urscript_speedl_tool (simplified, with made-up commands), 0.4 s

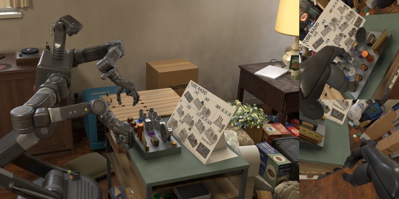R -103 874 1526, 5 100 -3, 99 -5 -11, 18, tips 15 30 124, 23 63 125, 6 63 126, -10 40 66, -22 39 59. L -109 801 1839, 3 100 0, -98 3 20, 59, tips 15 -10 124, 24 -84 125, 7 -84 125, -10 -41 63, -22 -40 57. Base. Camera 1006, 0 39 92, 100 -1 0

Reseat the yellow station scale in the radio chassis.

right: speedl(in_tool([0.000, -0.001, 0.000, 0.00, 0.00, 0.00]), a=5)
right: rq_move(207)
right: set_thumb([0.000, 0.000, 0.000])
right: set_index([0.000, 0.000, 0.000])
right: set_middle([0.000, 0.000, 0.000])
right: set_ring([0.000, 0.000, 0.000])
right: set_little([0.000, 0.000, 0.000])
left: speedl(in_tool([-0.004, 0.018, -0.058, 0.00, 0.00, 0.00]), a=5)
left: rq_move(96)
left: set_thumb([0.000, 0.000, 0.000])
left: set_index([0.000, 0.000, 0.000])
left: set_middle([0.000, 0.000, 0.000])
left: set_ring([0.000, 0.002, 0.005])
left: set_little([0.003, 0.001, 0.004])
set_base([0.000, 0.000, 0.000])
